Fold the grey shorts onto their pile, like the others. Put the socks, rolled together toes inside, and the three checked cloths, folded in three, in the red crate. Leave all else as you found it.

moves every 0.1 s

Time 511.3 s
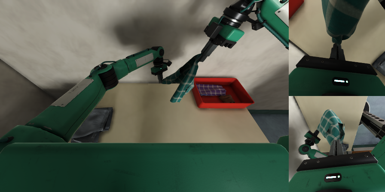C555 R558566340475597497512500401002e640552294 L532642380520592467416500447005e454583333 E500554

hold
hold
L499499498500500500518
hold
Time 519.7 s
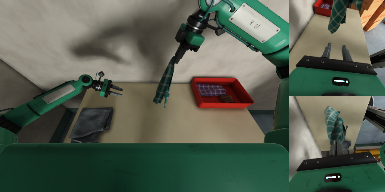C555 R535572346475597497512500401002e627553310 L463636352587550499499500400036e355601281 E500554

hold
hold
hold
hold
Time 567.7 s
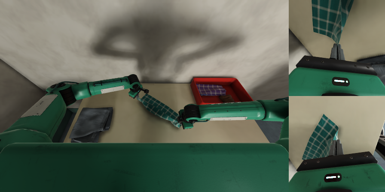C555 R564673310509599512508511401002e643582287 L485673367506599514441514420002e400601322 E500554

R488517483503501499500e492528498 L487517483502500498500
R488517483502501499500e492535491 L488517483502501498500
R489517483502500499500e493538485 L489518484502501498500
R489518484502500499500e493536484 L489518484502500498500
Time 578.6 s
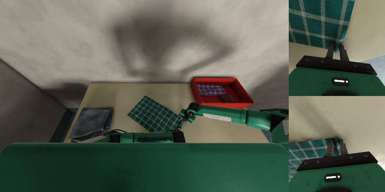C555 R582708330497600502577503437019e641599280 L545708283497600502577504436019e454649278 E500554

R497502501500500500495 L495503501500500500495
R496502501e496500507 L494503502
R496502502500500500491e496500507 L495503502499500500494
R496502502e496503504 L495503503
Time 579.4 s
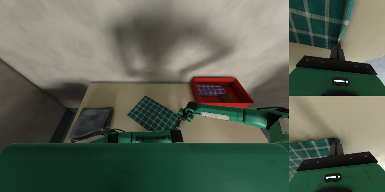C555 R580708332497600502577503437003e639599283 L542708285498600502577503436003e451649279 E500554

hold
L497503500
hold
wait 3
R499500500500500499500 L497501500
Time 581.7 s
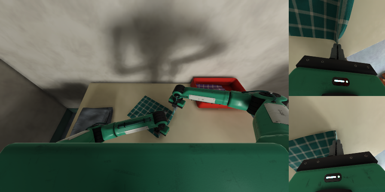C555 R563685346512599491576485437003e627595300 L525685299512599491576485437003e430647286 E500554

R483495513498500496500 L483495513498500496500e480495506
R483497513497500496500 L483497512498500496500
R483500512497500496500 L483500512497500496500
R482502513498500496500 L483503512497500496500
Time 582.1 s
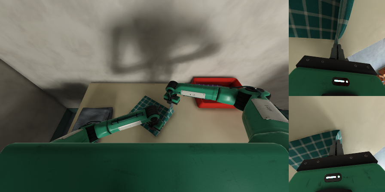C555 R556684352518598487575478438003e618596308 L519684305518598487575478438003e421645287 E500554

R482504513498500496500 L483505513497500496500
R483506512498500496500 L483507512498500496500
R484508511498500496500 L484508511498500496500
R486509511498500496500 L485510511498500496500
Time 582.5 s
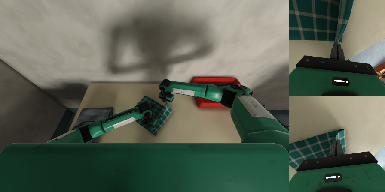C555 R550688357523596483574471439003e607599314 L512687310523596483574471439003e414644286 E500554

R486511510498500497500 L486511510498500497500
R487513509498500497500 L488513509498500497500
R488515509498499497500 L488516508498500497500
R489517508499499497500 L489518507498500497500
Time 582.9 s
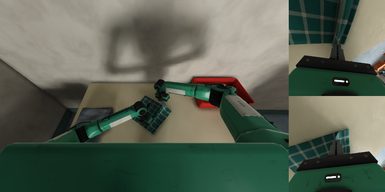C555 R544694362527594480573466441003e595603318 L507694315527594480572466440003e409644284 E500554

R490517506499500497500 L490518507498499497500
R492516505 L492516505
R494514504500500499500 L494514504
R497511502 L497510502
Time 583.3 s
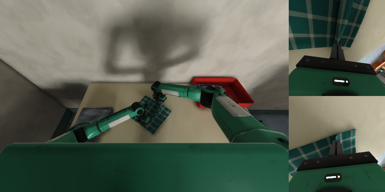C555 R542700364530593478572463441003e586607320 L504700317530593479572463441003e407644283 E500554

R498506501500500500500 L498507501
R499502500
hold
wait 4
R501499499 L501499499
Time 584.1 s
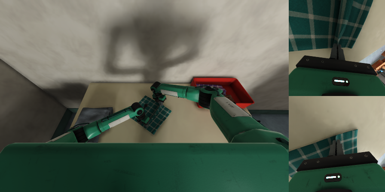C555 R541702365530593478572463441003e584608319 L504702318529593479572464441003e407644282 E500554

hold
hold
hold
R498498501499500499500 L497499500499500498500
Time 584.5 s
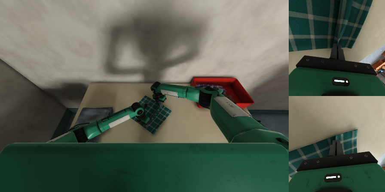C555 R541702365530593478572463441003e584608319 L504702318530593479572463441003e407644282 E500554

R496497503499500498500 L495498502498500498500
R495497503499500497500 L494498502498500498500
R495498503498500497500 L495498502499500498500
R496498503 L496498502499500497500
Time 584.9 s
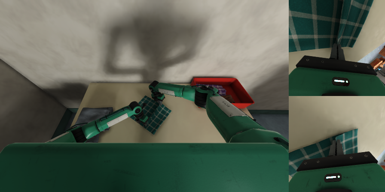C555 R540702367533591475570459442003e579608321 L502702319533591476571460442003e406644282 E500554

R496498503499500498500 L495498502498500497500
R496498502499500498500 L495499502498500498500
R496499502499500497500 L495500502498500498500
R496499503499500497500 L496500502499500498500
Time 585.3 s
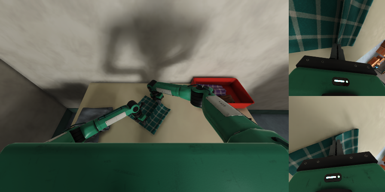C555 R538701368536590474569456443003e574608322 L500702321536590474569456443003e404643282 E500554

R496499502499500498500 L496499502499500498500
hold
hold
R501499499
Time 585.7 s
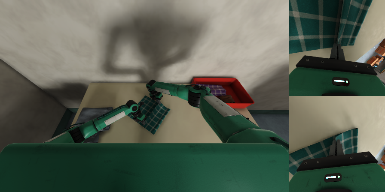C555 R537701369537589473568454443003e571608322 L499701321537589473569454443003e403643282 E500554

hold
hold
hold
R499500501500500500510 L498500501500500500510
R497501502500500501518 L496501502501500501518
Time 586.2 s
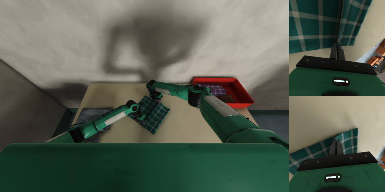C555 R537702369537589473568454443006e570608322 L499702321537589473569454443012e403643282 E500554

R496501502501500502500 L495501503501500502500
R496500501502500502511 L496500503501500502511
R497499502502500502500 L496500503501500502500
R496499502502500502510 L496500503502500502510
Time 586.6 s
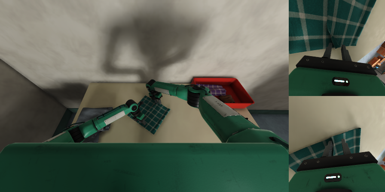C555 R535702371534590475570457442032e570609322 L497702323535590474570457443032e403642283 E500554

R496499502502500502500 L495500503502500503500
R495499502502500503510 L495499502502500503511
R496498503502500503500 L495499502502500503500
R496498502 L496499502502500502500
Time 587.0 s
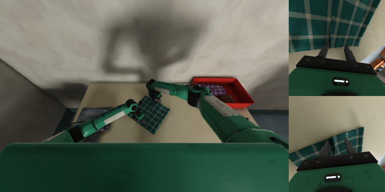C555 R533702372531592477571462441052e570608322 L495702325531592477571462441053e402642283 E500554

R498499501501500501500 L498499501
hold
hold
hold
hold
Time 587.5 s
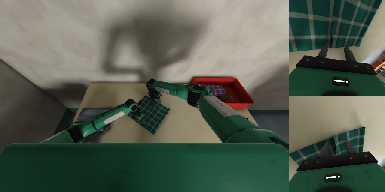C555 R532702373530593478571463441052e570608322 L494702325530593478572463441053e402642283 E500554

R498494500500500501500 L499494500501501501500
R495488502501500502500 L496489502501500503500
R490483506503500504500 L490484506503500504500
R484482510504499506495 L483482511504500506494
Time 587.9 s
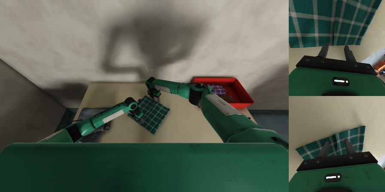C555 R529697375526595481573468440052e571606323 L491697327526595481573468440050e400640285 E500554

R474484517506499509500 L474485518506499508500
R466489522507499511494 L467490522507499510500
R464495523507499511500 L465496524507499511500
R465500522507499510500 L465501524506499510500
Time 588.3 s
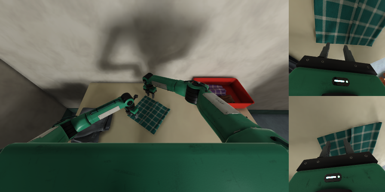C555 R515694385512599491578485439044e567604324 L477694337512599491578485439047e395635289 E500554

R469508519506499509500 L469508522506500509500
R474513516505500507500 L474513518505500508497
R482512511504500505500 L482512512504500505500
R490508506503500503500 L489508507503500503500
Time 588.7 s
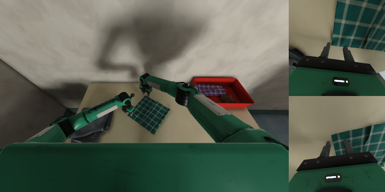C555 R506699392503600497579496438044e554606323 L467699345503600498579496438044e392633290 E500554

R496504502 L496504503
hold
hold
hold
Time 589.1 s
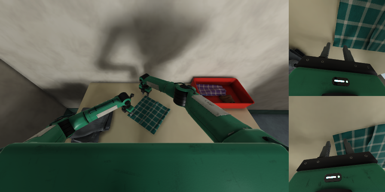C555 R505700393502600498579497438044e551607323 L467700345502600498579497438044e392633290 E500554

hold
hold
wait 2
R502498497
L502499498
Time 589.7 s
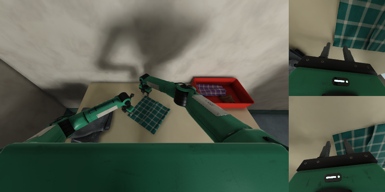C555 R505699392502600498579497438044e552607323 L467700345502600498579497438044e392633290 E500554

hold
L501499499
hold
R501499498
R501500498 L500500499
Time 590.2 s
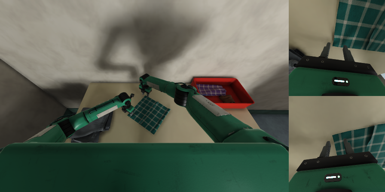C555 R505699392502600498579497438044e552607323 L467700345502600498579497438044e392633290 E500554

R501502498 L501502499
R501505498 L501506499
R501508497 L501508499
R500510497 L500509498e503500502
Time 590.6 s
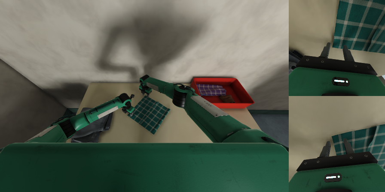C555 R505703392502600498578497438044e550608322 L467703345502600498579497438044e393633289 E500554

R500510498 L500510498
R500509499 L500510499
R501509498 L501509499
R502506498 L501506499
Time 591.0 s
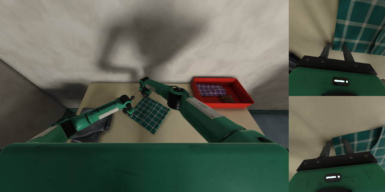C555 R505708392502600498579497438044e543610320 L467707345502600498578497438044e394634289 E500554

R502503498 L501504499
hold
hold
R503502496500500500492 L502503498499500500493
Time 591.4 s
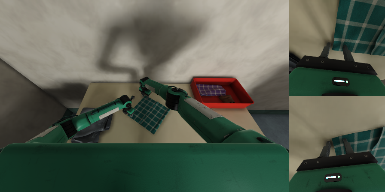C555 R505708393502600498579497438044e541610320 L467707346502600499579498438044e394634290 E500554

R504502495500500500485 L503503497499500500486
R505502495 L505503496
R505502495500500500490 L504503496500500500490
R506502495500500500490 L504503495500500500490
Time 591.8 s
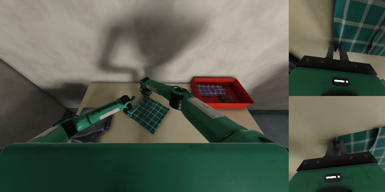C555 R506708392503600498579497438019e546610321 L468707345502600499579497438019e395635290 E500554

R505503496500500501494 L503503496500500500494
R505503495 L504503495
R505503495500500500493 L504503495500500500493
R506503495 L505503495
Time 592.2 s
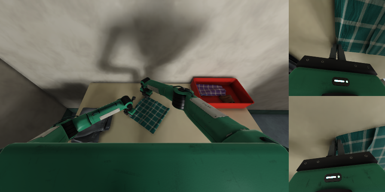C555 R507708391502600499579497438007e550611321 L470707344503600499579497438006e395635290 E500554

R506503495 L504503496500500501495
R506503495 L504503495
R505503495 L504503495
R505503496
